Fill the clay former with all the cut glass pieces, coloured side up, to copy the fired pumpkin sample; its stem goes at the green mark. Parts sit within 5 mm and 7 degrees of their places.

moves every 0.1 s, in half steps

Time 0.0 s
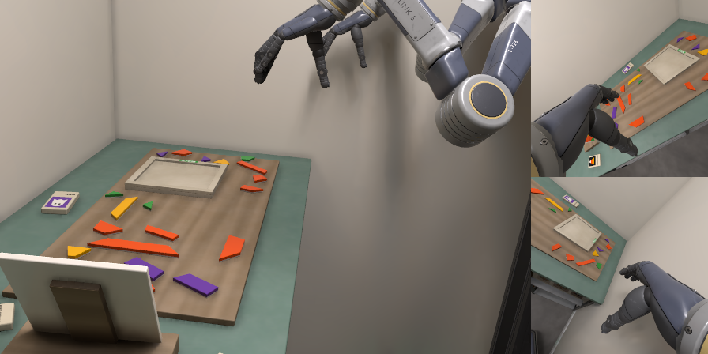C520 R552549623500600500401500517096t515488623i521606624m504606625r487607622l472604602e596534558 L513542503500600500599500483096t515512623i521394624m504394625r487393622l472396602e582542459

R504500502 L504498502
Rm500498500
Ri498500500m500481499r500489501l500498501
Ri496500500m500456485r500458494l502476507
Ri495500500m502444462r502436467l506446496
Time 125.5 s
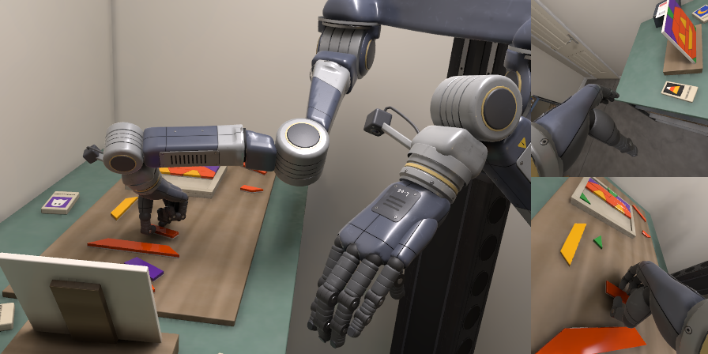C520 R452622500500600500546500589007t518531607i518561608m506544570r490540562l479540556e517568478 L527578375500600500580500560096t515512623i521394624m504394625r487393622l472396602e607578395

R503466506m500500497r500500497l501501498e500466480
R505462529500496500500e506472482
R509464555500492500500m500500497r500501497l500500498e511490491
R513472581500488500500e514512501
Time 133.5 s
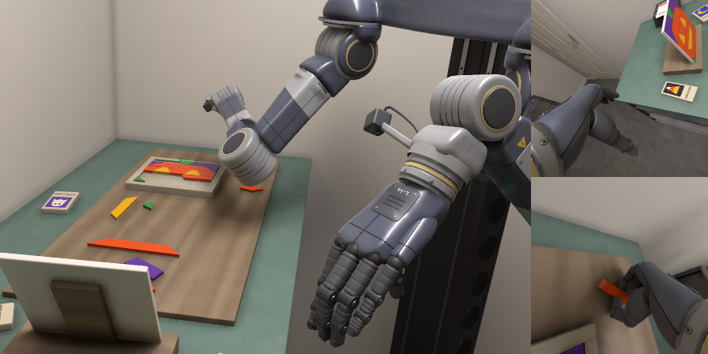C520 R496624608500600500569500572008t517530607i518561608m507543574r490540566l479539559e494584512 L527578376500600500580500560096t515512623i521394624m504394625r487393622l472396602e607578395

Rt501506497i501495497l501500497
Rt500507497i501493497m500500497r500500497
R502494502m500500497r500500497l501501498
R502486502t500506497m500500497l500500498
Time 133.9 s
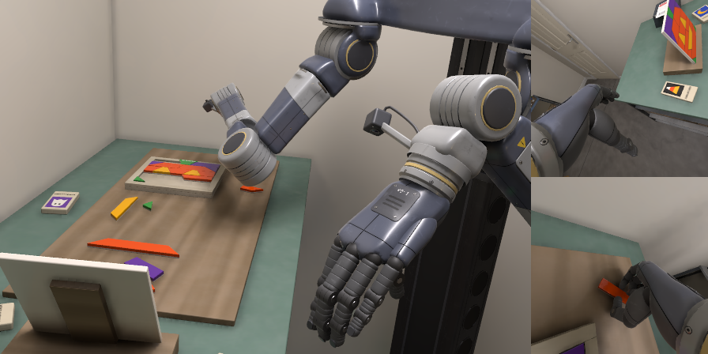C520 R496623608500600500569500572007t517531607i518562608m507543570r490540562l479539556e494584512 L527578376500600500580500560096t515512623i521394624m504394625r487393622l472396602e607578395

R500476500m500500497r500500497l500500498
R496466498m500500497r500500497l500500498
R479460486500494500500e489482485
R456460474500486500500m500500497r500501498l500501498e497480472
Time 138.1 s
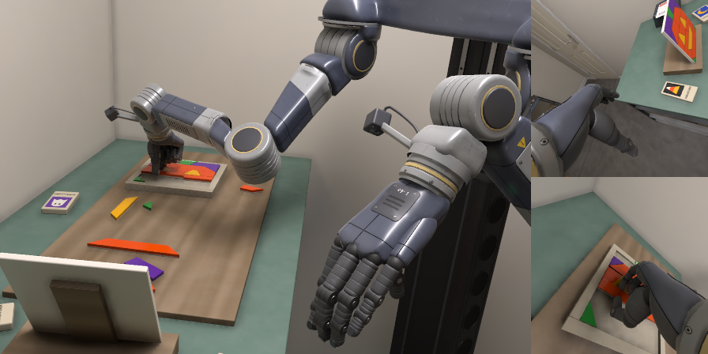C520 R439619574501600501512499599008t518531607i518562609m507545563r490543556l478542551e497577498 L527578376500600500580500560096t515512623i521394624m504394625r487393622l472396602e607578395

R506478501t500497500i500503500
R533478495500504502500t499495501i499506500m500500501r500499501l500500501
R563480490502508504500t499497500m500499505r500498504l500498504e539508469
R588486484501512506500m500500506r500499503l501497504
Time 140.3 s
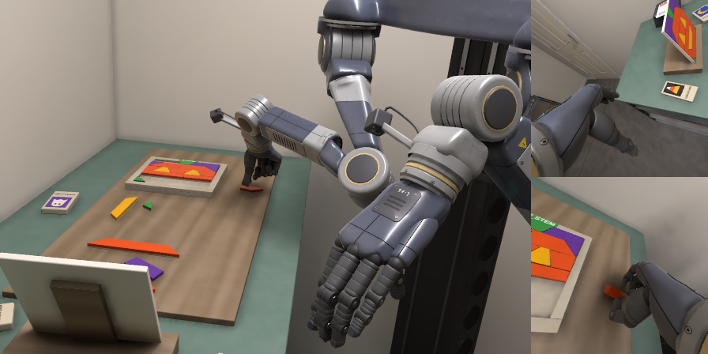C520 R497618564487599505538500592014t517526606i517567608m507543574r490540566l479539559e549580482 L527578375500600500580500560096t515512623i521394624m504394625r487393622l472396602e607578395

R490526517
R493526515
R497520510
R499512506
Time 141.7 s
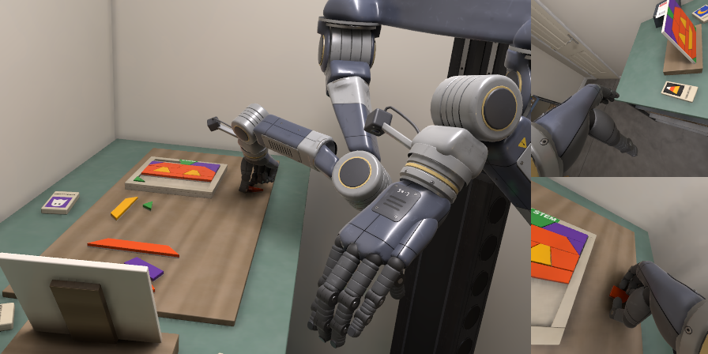C520 R495624567487599505538500592009t518529606i518562608m507543573r490540565l479539558e547582483 L527578375500600500580500560096t515512623i521394624m504394625r487393622l472396602e607578395

Rm500500497l501501497
R500498502t500507498i501494498m500500497r500500497
R500492502t500506497m500500497r500500497l501500498
R502482502i501493497m500500497l500500498
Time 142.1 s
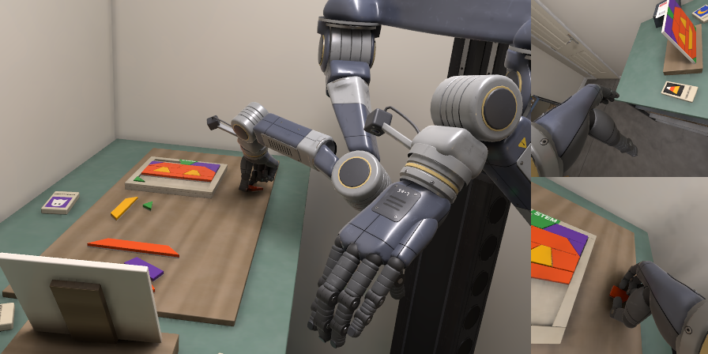C520 R495622566487599505538500592008t518530607i518563608m507544569r491540561l479539555e547582483 L527578375500600500580500560096t515512623i521394624m504394625r487393622l472396602e607578395

R502470502m500500497r500500497l500500498
R490462501500490500500
R472460501500474500500m500500497r500501497l500501498
R462468503500458500500
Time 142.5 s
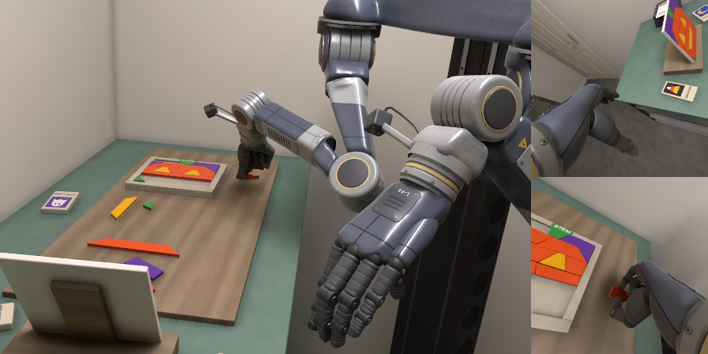C520 R491614566486599503526500597008t518530607i518563608m507544566r491541558l479540553e546583484 L527578375500600500580500560096t515512623i521394624m504394625r487393622l472396602e607578395

R464482503500444500500m500500497l500501498e522526528
R468490501500434500500m500501498r499501498
R472494501500432500500
R476496502500432502500
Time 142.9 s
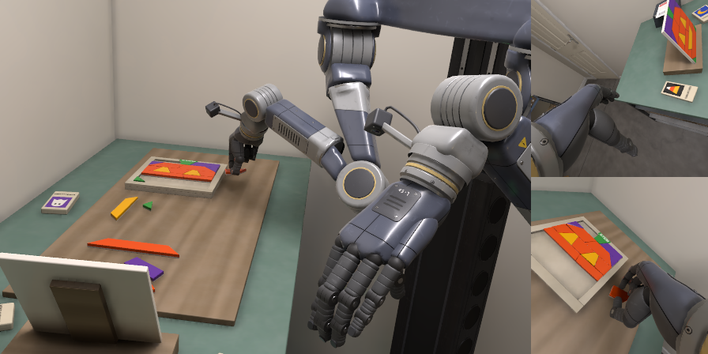C520 R484613566487599497477500597009t518530607i518563608m507544564r490541556l479541551e550589491 L527578376500600500580500560096t515512623i521394624m504394625r487393622l472396602e607578395

R478498502500432502500m500501499r500502499l500501499e518532546
R480498504500430500500e509538555
R482500502500430500500e489532549
R482500502500432500500e466526537
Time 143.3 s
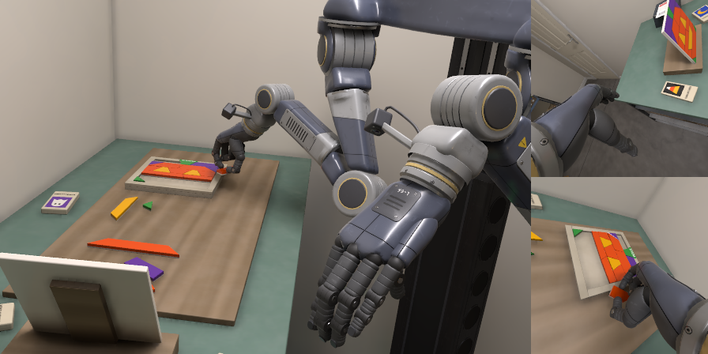C520 R480612566490599491432500573009t518530607i518563608m507545563r490543556l478542550e551596501 L527578376500600500580500560096t515512623i521394624m504394625r487393622l472396602e607578395

R482500500500432500500e452526540
R482500500498432502500e453528554
R482500502498432502500e469532579
R484500503500430500500e494536608
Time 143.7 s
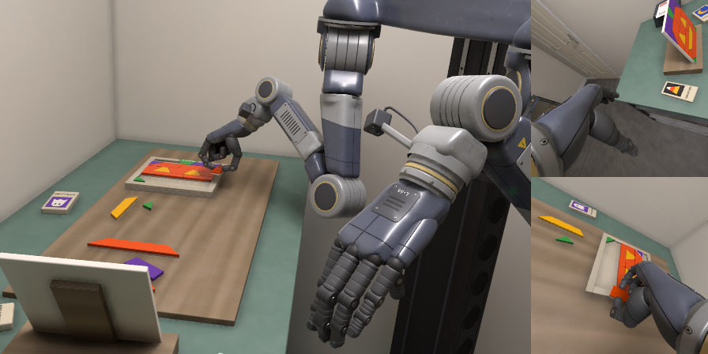C520 R476612565496599487404500530009t518530607i518563608m507545563r490543556l478542550e542602513 L527578375500600500580500560096t515512623i521394624m504394625r487393622l472396602e607577395

R486502501500430500500e517530626
R486502501498432500500
R486502501498432500500
R486504499498432500500e527490639
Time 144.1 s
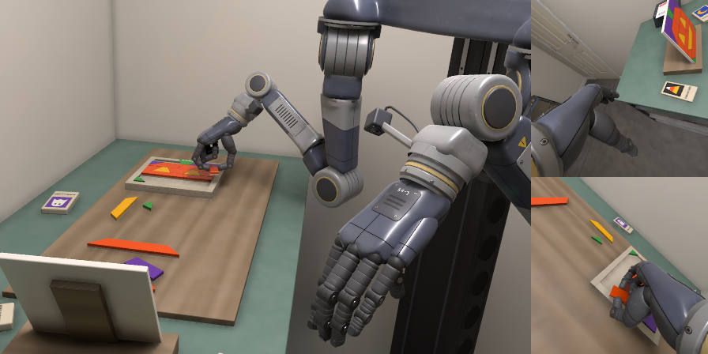C520 R473613565504599487403501478009t518530607i518563608m507545563r490543556l478542550e546607542 L527577376500600500580500560096t515512623i521394624m504394625r487393622l472396602e607578395

R484502497498432502500e523474641
R488502499498432500500e510462631
R488504499498432500500e492458614
R486504499498432502500e480450607
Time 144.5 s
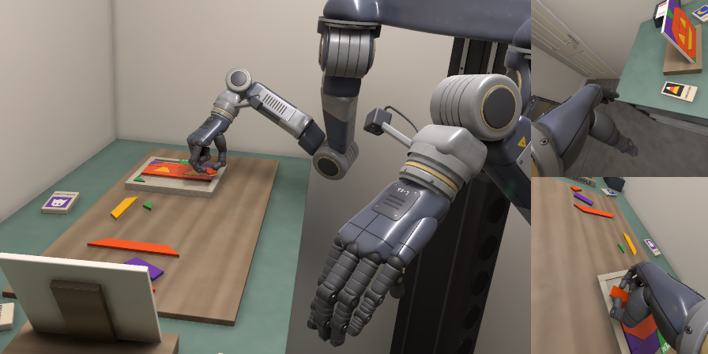C520 R470614565510599490427501432009t518530607i518563608m507545563r490543556l478542550e548599571 L527578376500600500580500560096t515512623i521394624m504394625r487393622l472396602e607577395

R486504497498432502500
R488504497498432500500e458446581
R488506497500432500500e451442572
R492506499500440500500
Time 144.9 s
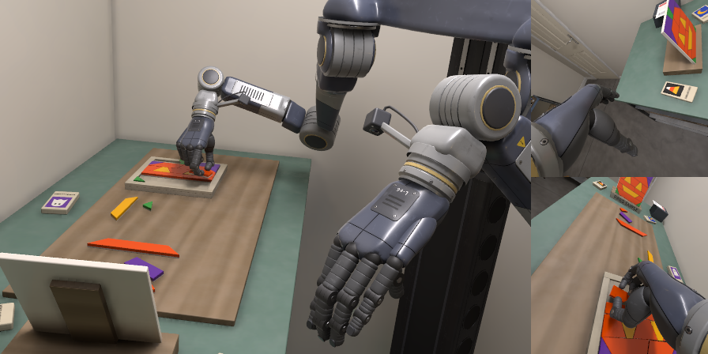C520 R467615565514599496470501405009t518530607i518563608m507545563r490543556l478542550e539587590 L527577376500600500580500560096t515512623i521394624m504394625r487393622l472396602e607578395

R494508499500454500500
R496508500500470502500
hold
hold
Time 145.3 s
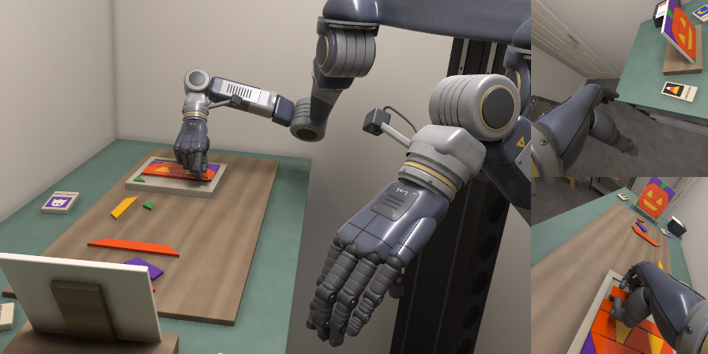C520 R467616565514599499488500401009t518530607i518563608m507545563r490543556l478542550e533583593 L527578376500600500580500560096t515512623i521394624m504394625r487393622l472396602e607578395

R502498500500500500500
hold
hold
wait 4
R504498500
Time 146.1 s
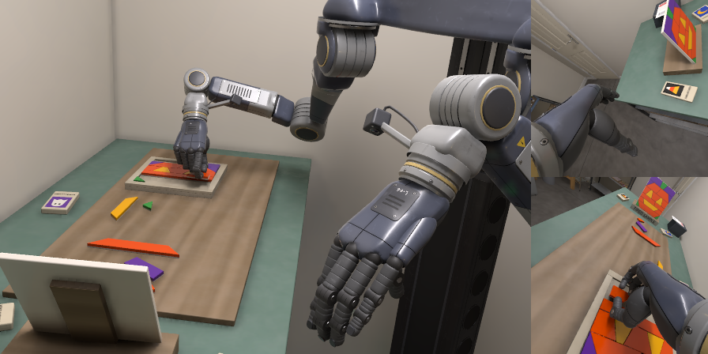C520 R467616565514599499488500401009t518530607i518563608m507545563r490543556l478542550e532583593 L527578376500600500580500560096t515512623i521394624m504394625r487393622l472396602e607578395

hold
hold
hold
R504504500500500502500
R506508501502500502500
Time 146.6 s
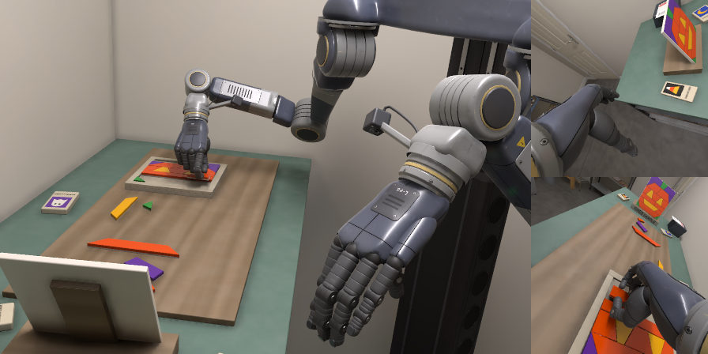C520 R467617565513599499488500401009t518530607i518563608m507545563r490543556l478542550e533583593 L527578376500600500580500560096t515512623i521394624m504394625r487393622l472396602e607578395

R506506501502500502500
R504504498
R502508498
R502510500
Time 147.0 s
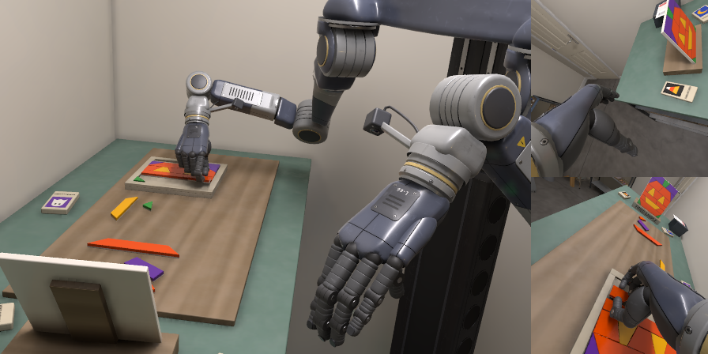C520 R467619564513599499488501401009t518530607i518563608m507545563r490543556l478542550e534584592 L527577376500600500580500560096t515512623i521394624m504394625r487393622l472396602e607578395

R504508504
R505502507
R506500505
hold
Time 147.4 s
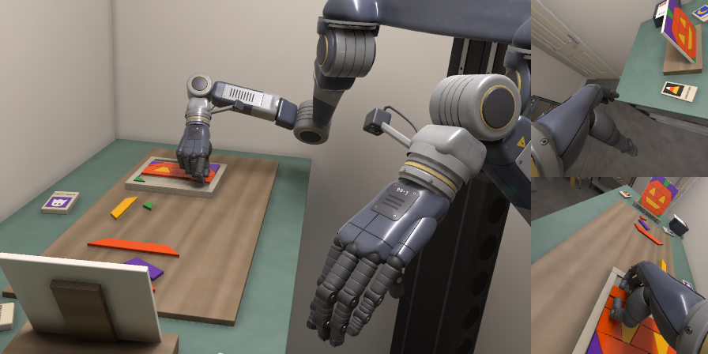C520 R468620565512599499488501401009t518530607i518563608m507545563r490543556l478542550e535584592 L527577376500600500580500560096t515512623i521394624m504394625r487393622l472396602e607578395

hold
R502498500t500503499i501496498
R502494500t501500500i500499500
R502486500t500498500i500502500
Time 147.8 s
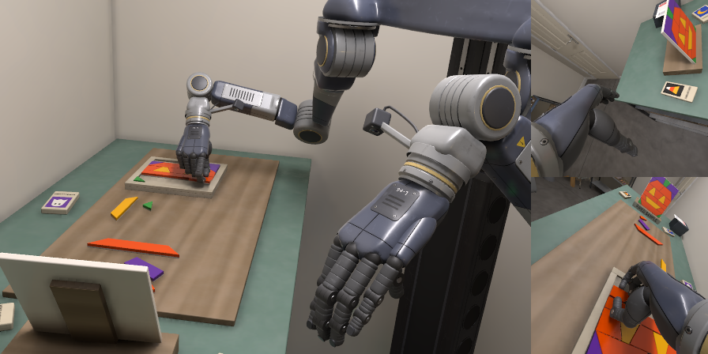C520 R468619565513599499488501401009t518530607i518563608m507545563r490543556l478542550e535584592 L527578376500600500580500560096t515512623i521394624m504394625r487393622l472396602e607578395

R500478498500504502500t500497501i500503500
R485478485500522502500t499496500i499505500m500500501
R467482469500542502500t499498500m500499505r500499502l500499501
R454488456502556504500m500499506r500498506l500498505
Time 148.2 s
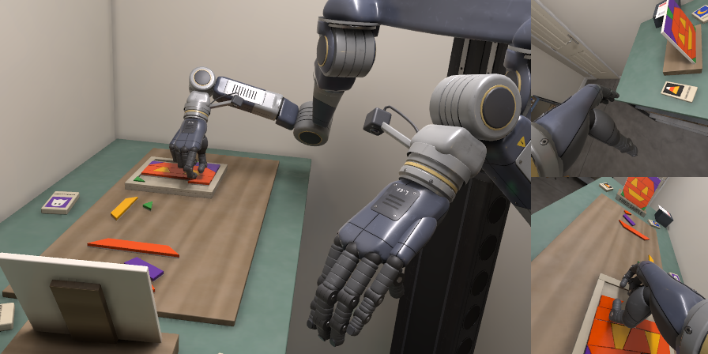C520 R463615560511599497467501406015t517526607i517567608m507545566r490542557l478541551e535585591 L527577376500600500580500560096t515512623i521394624m504394625r487393622l472396602e607578395

R448492449501564506500m500500506r500498505l500498504e505534464
R447494447501566506500i500500499m500500506r500498507l501499506e502536458
R447496447503568506500m500499505e498532460
R447498445504568504500r500500504l501500504e492528461
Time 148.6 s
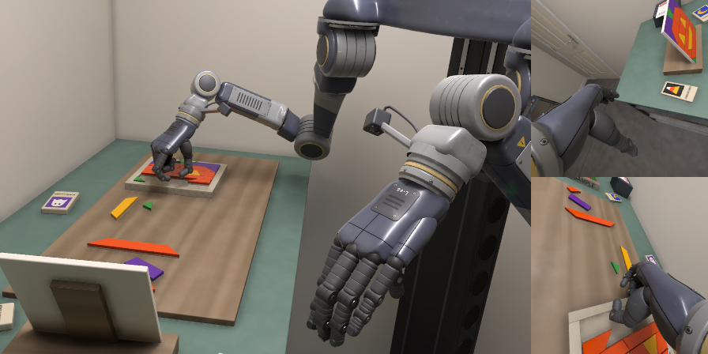C520 R451614549506600495426501433015t517526607i517568608m507544573r490540564l479540557e535592584 L527578376500600500580500560096t515512623i521394624m504394625r487393622l472396602e607578395

R445500445504568504500m500499502r500500502l500500502e480524460
R445502445506568505500e469520461
R445504445506568505500e457516464
R445508447506568503500e441508464
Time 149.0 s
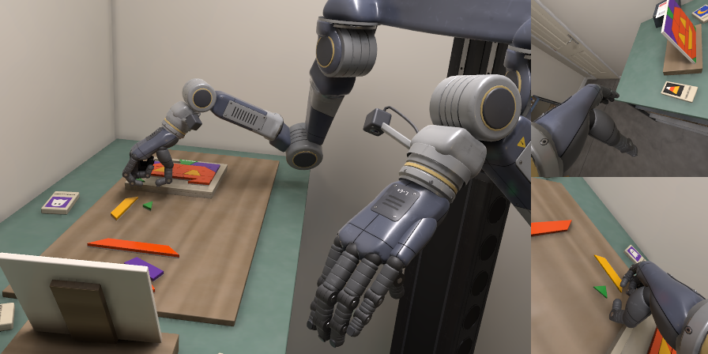C520 R438615536502600496402501478014t517526607i517568607m507543574r490540566l478539559e528596576 L527578376500600500580500560096t515512623i521394624m504394625r487393622l472396602e607578395

R447512447506566503500l500500501e429500467
R456518456506554503500e434490478
R469520469506540503500e447484491
R485514485504522502500e468488497
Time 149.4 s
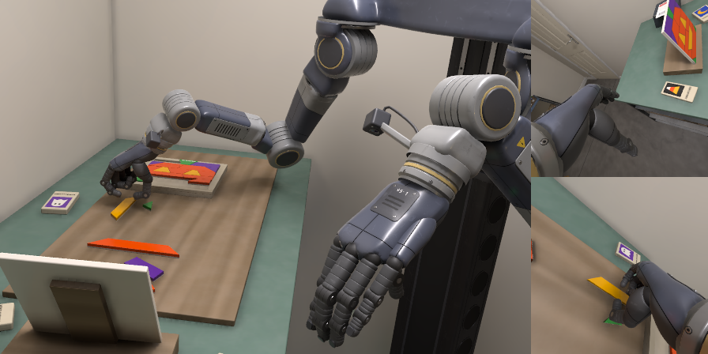C520 R429619528500600500401500514014t517526607i517568607m507543574r490540566l478539560e515594571 L527578376500600500580500560096t515512623i521394624m504394625r487393622l472396602e607577395

R496504496
hold
hold
hold
hold
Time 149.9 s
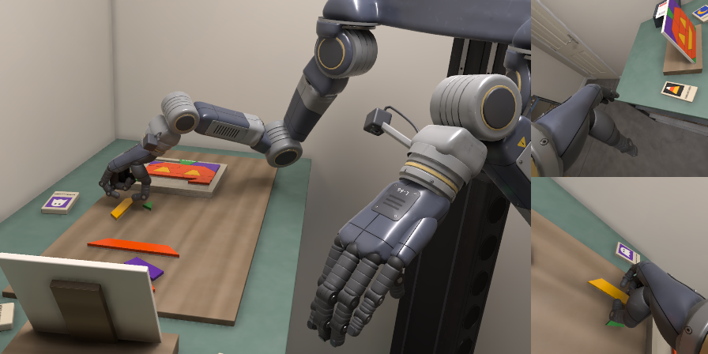C520 R429619528500600500401500515014t517526607i517568607m507543574r490540566l478539560e513594571 L527578376500600500580500560096t515512623i521394624m504394625r487393622l472396602e607578395

hold
R494508495e487490507
R489518489e479484512
R489522491e485488507
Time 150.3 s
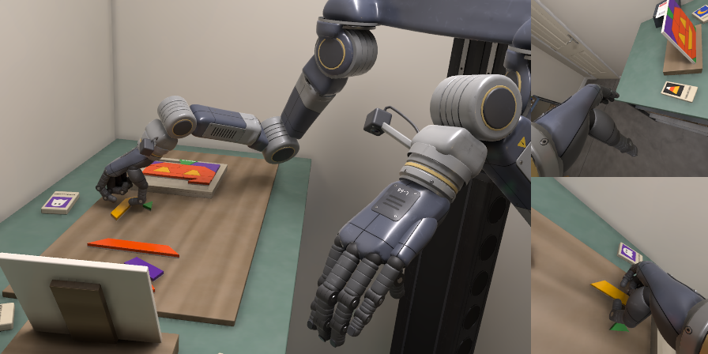C520 R427622526500600500401500515014t517526607i517568607m507543574r490540566l478539560e511592572 L527578376500600500580500560096t515512623i521394624m504394625r487393622l472396602e607578395

R494520495
R500510500498500500500
R504502500
R502498502500500500500
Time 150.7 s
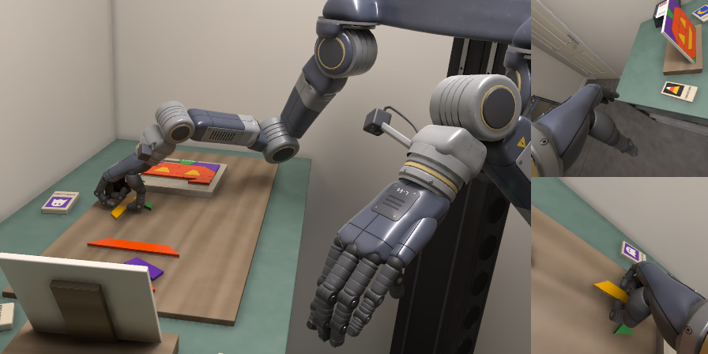C520 R427624526500600500401500515014t517526607i517568607m507543574r490540566l478539560e511592572 L527578376500600500580500560096t515512623i521394624m504394625r487393622l472396602e607578395

hold
Rt500504499i500496500
Rt501505499i501495500
hold
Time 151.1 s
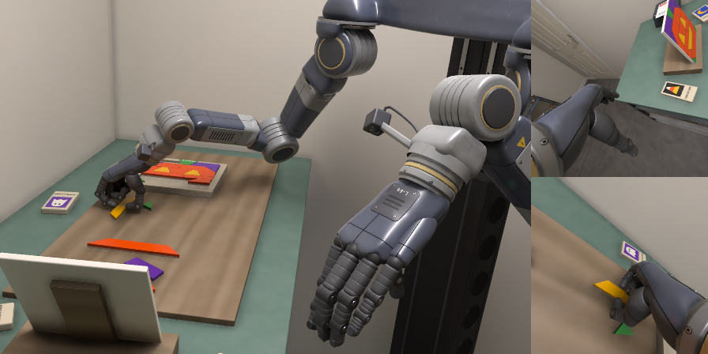C520 R427624526500600500401500515009t517530606i518564608m507543574r490540566l478539560e511592572 L527578376500600500580500560096t515512623i521394624m504394625r487393622l472396602e607578395

Ri500495500
Rt500498500i500499500
Rt500500499i500497499m500500499r500500499l501500499
Rt500503498i501496498m500500497r500500497l501500497
Rt500505498i501495498
Rm500500497r500500497
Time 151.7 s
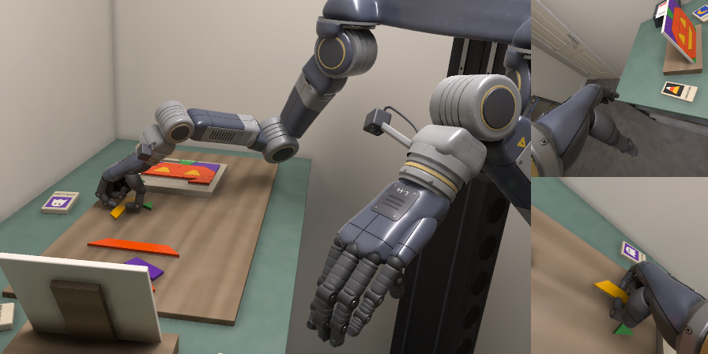C520 R427624526500600500401500515008t518530606i518563608m507543572r490540563l479540557e511591572 L527578376500600500580500560096t515512623i521394624m504394625r487393622l472396602e607578395

R502494500t500505498i501493497m500500497r500500497l500500498
R502486500t500506498m500500497l500500498
R502474500m500500497r500500497l500500498e483484512
R504464502500496500500t500506497m500500497r500500497l501501498e478472526
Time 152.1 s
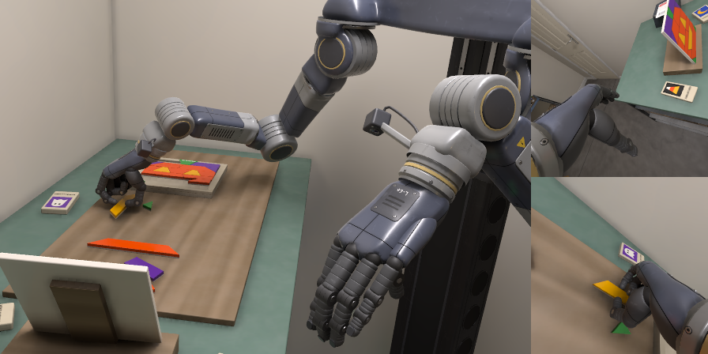C520 R427621526500600500401500515008t518530607i518562608m507543568r490540560l479540555e510590574 L527578376500600500580500560096t515512623i521394624m504394625r487393622l472396602e607578395

R510456519500480500500e499474538
R521456538500462500500m500500497r500501498l500501498e526480549
R529466551500446500500
R533478557500436500500e560486550
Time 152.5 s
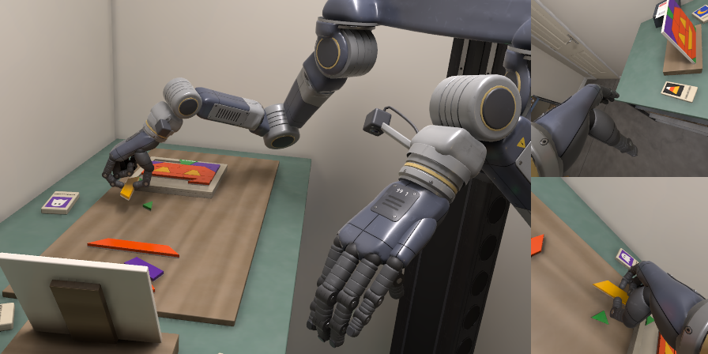C520 R431613532500600500401500489008t518530607i518562608m507543565r491541558l479541553e514585584 L527578376500600500580500560096t515512623i521394624m504394625r487393622l472396602e607578395

R533486561498432500500m500501498r499501499l500501498e558484543
R533492559498432500500e546478542
R535496561500432500500e533472539
R535498561500432498500m500501499r500501499e521470532
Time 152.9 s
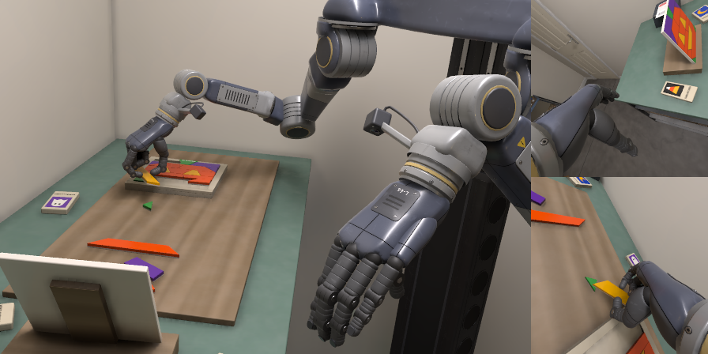C520 R438611546500600500419500442009t518530607i518562608m507544563r490541557l478542551e525581593 L527578376500600500580500560096t515512623i521394624m504394625r487393622l472396602e607578395

R535498561500432498500e510470525
R535500561500430500500e498476518
R533506561498430500500e489488509
R531510559498434500500e478498496
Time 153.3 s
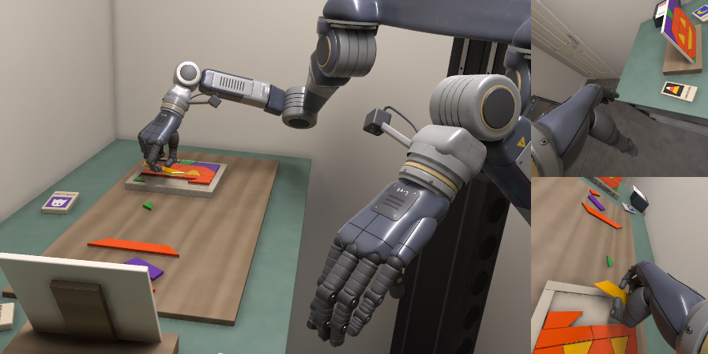C520 R444611559500600500458500409009t518530607i518562608m507545562r490542556l478542551e526576597 L527578376500600500580500560096t515512623i521394624m504394625r487393622l472396602e607578395

R528516547500446500500e478498494
R523520532500458498500e482492500
R512514519502478498500
hold
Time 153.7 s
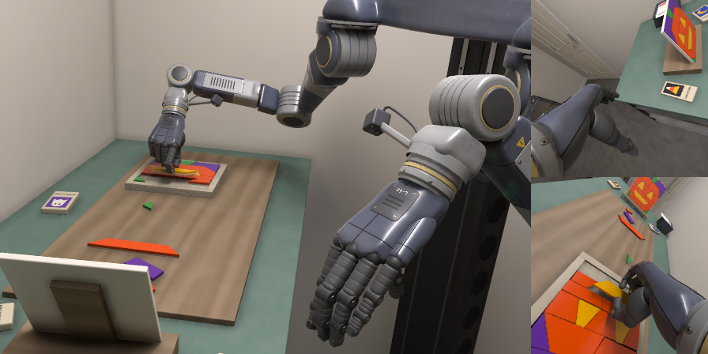C520 R448615567500600500488500401009t518530607i518562608m507545562r490542556l478542551e523575597 L527578376500600500580500560096t515512623i521394624m504394625r487393622l472396602e607578395

R504498500
R504498500500500500500
R502498500
hold
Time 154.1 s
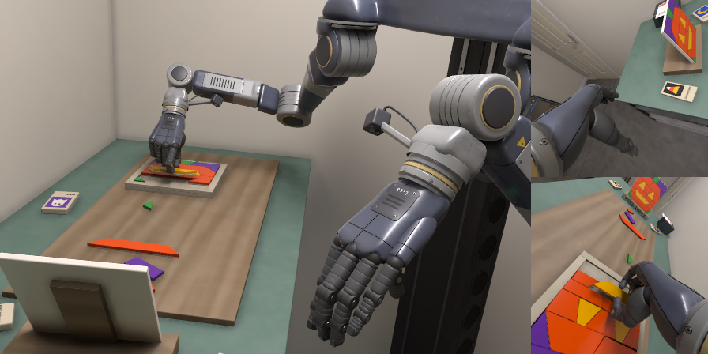C520 R449615567500600500488500401009t518530607i518562608m507545562r490542556l478542551e523575597 L527577376500600500580500560096t515512623i521394624m504394625r487393622l472396602e607578395

hold
hold
hold
R502506498504498498500
R502514498506496499500
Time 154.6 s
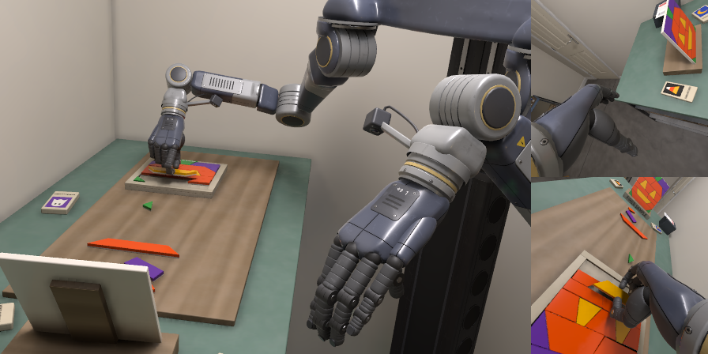C520 R449616567501600502489502401009t518530607i518562608m507545562r490542556l478542551e522575597 L527577376500600500580500560096t515512623i521394624m504394625r487393622l472396602e607578395

R502512498504496498500
R502508498
R502508500
R502512500
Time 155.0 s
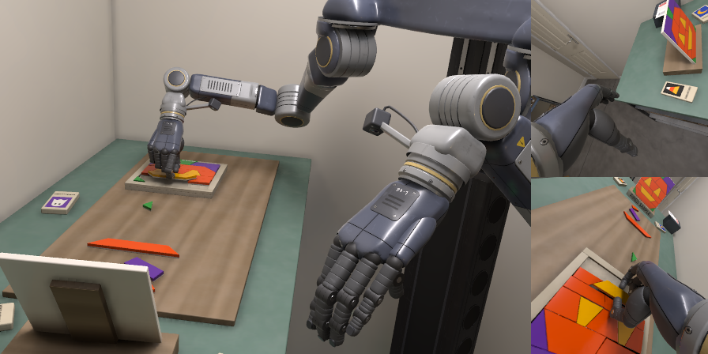C520 R449619567502600503491503401009t518530607i518562608m507545562r490542556l478542551e522575596 L527577376500600500580500560096t515512623i521394624m504394625r487393622l472396602e607578395

R506510503
R510504503
R510498501
hold
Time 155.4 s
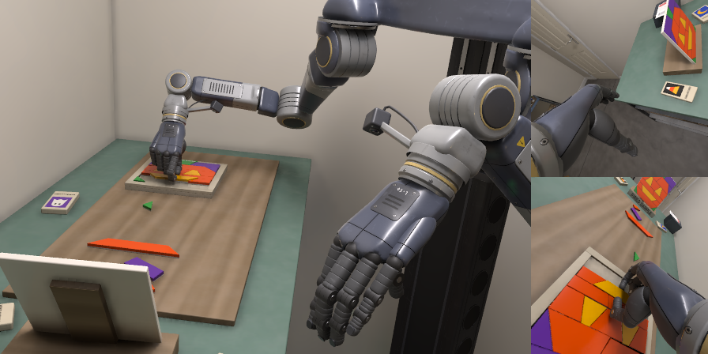C520 R450620567501600503490503401009t518530607i518562608m507545562r490542556l478542551e523576596 L527577376500600500580500560096t515512623i521394624m504394625r487393622l472396602e607578395

hold
hold
Rt500503498i500497499
R502496500t501500500i500499500
R502486500t500498500i500502500
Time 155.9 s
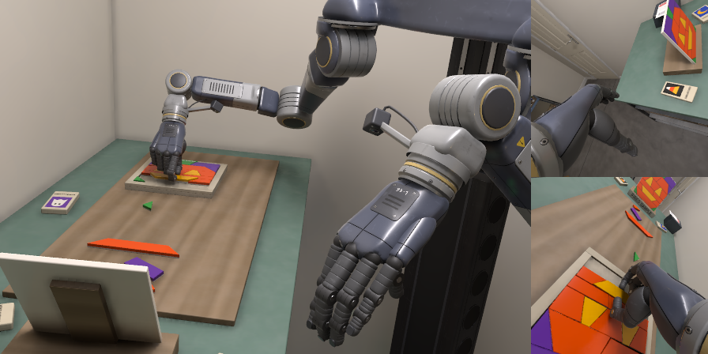C520 R450619567502600503490503401009t518530607i518563608m507545562r490542556l478542551e523576596 L527578376500600500580500560096t515512623i521394624m504394625r487393622l472396602e607578395

R502476498500504500500t500497500i500503500
R497476484500522500500t499497500i499505500m500499502r500499501l500499501
R491480467500542502500m500499506r500497503
R488486453500556502500r500499506l500498505
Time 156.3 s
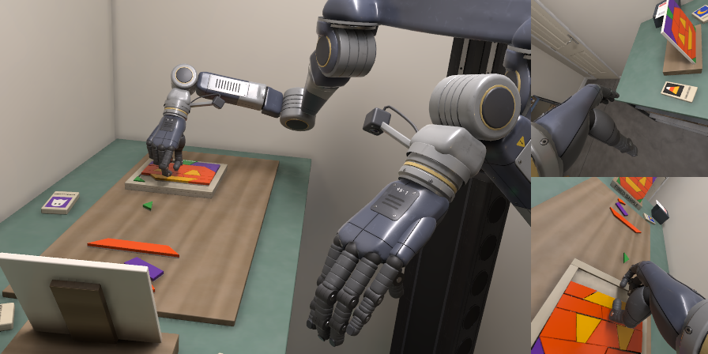C520 R448615562502600503469503405014t517526607i517567608m507544566r490540558l478541552e525577596 L527577376500600500580500560096t515512623i521394624m504394625r487393622l472396602e607578395

R487490445498564502500t500500499m500500506r500499505l500499504e528538474
R487496443498568502500m499500506r500500504e527542468
R487498443500568502500m499500505l501499503e521540466
R487500445500568502500m500500504r500500502l501499503e513538463
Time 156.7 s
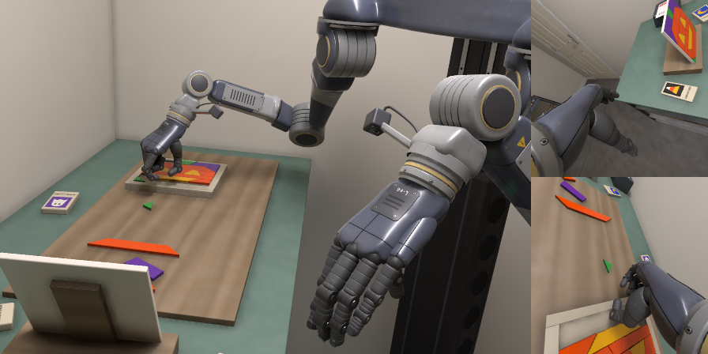C520 R445614549502600502427502432014t517527606i517568608m506544573r490540563l478539557e531586590 L527578376500600500580500560096t515512623i521394624m504394625r487393622l472396602e607578395

R487502445498568502500m500500502r500500502e504538456
R485504442498568502500r500500502l500500502e495538449
R487508445500566502500r500500502
R490516455500556502500
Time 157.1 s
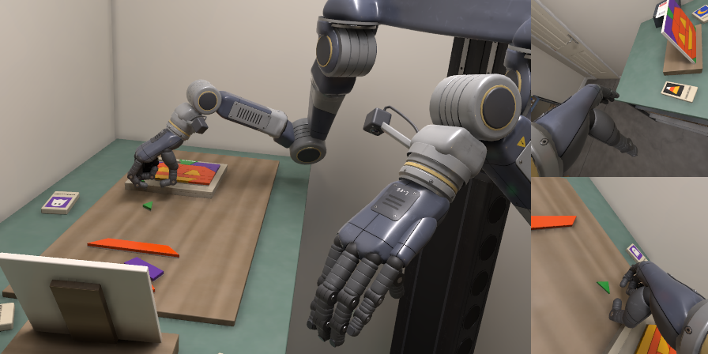C520 R442616537501600500403501475014t517527606i517568608m506544574r490540565l478539559e530593580 L527578376500600500580500560096t515512623i521394624m504394625r487393622l472396602e607577395

R493520469500542502500
R497514486502522502500
R500504496
hold
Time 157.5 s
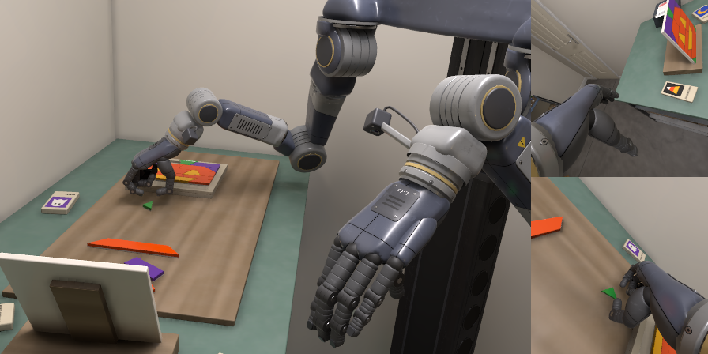C520 R441618534500600500401500489014t517527606i517568608m506544574r490540566l478539559e529597574 L527578376500600500580500560096t515512623i521394624m504394625r487393622l472396602e607577395

R502498502500500500500
hold
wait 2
R497516494t500502500i500498499
R493528487t500504499i501495498m500500498r500501498l501500499
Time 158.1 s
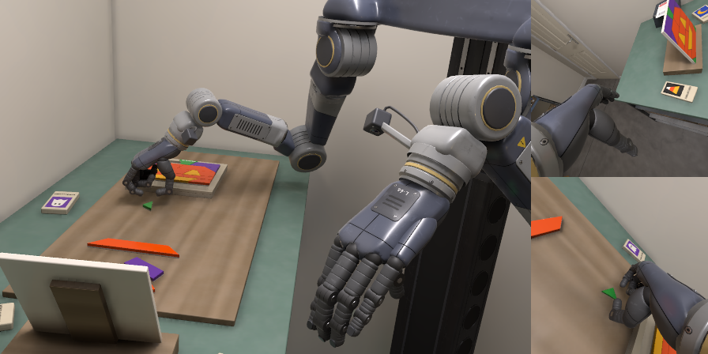C520 R441619533500600500401500489014t517527606i517567608m506544574r490540566l478539559e529597574 L527578376500600500580500560096t515512623i521394624m504394625r487393622l472396602e607577395

R495528489t500501500i500498499m501500500r500501500l501500500
R499520494m500500501
R500512498i500502501r500500501l500500501
hold
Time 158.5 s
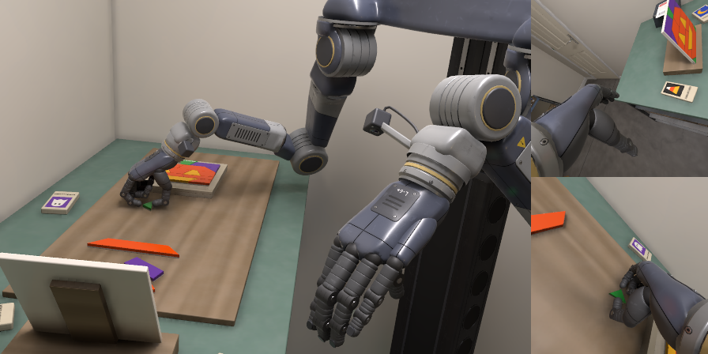C520 R439624531500600500401500489011t517528606i517566607m506543574r490541566l479539559e530598572 L527578376500600500580500560096t515512623i521394624m504394625r487393622l472396602e607577395

hold
hold
Rt500505500i500495500
hold
Ri500495500
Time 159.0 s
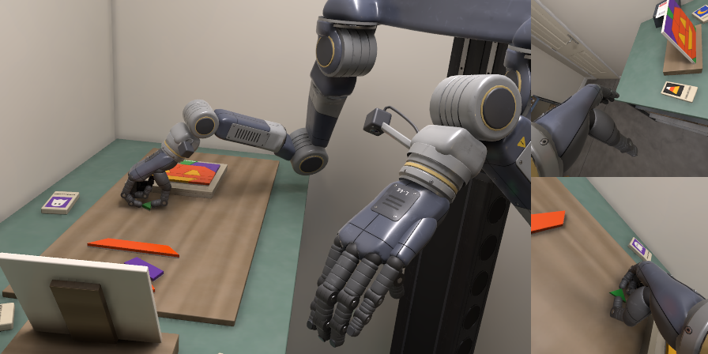C520 R439624531500600500401500489007t517531606i518563608m506544575r490540566l479539560e530598572 L527578376500600500580500560096t515512623i521394624m504394625r487393622l472396602e607577395

Rt500498500i500499499
Rt500500499i500497498m500500498r500500499l500500499
Rt501502499i501496498m500500497r500500497l500500497
R502496502m500500497l501500497
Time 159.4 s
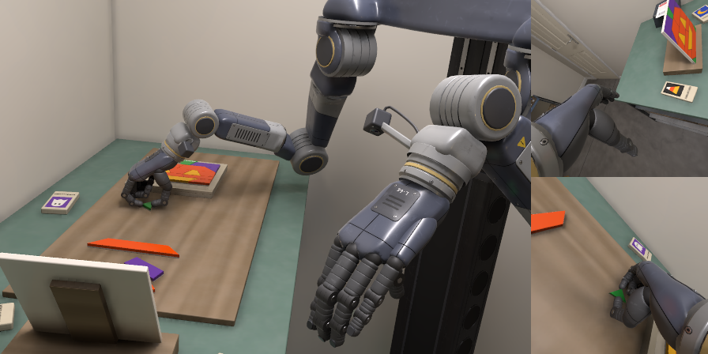C520 R439624532500600500401500489007t518530606i518562607m506544572r490540564l479539558e530598572 L527578376500600500580500560096t515512623i521394624m504394625r487393622l472396602e607577395

R502490502t501504499m500500497r500500497
R502480500i500496499m500500497r500500497l501501497
R502468500t500504498m500500497
R504466502498490500500t500504498m500500497r500500497
